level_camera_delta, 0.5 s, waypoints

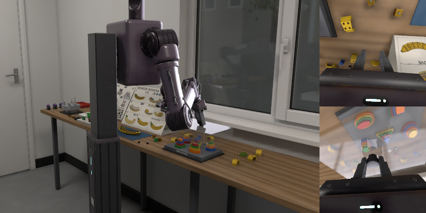R 216 385 1576, 31 94 15, -44 0 90, 29. L 72 463 1862, 13 99 11, -65 0 76, 33. Base. Camera 556, 0 19 98, 100 -1 0

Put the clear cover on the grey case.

R462505533500500500471 L500500500 B500500500
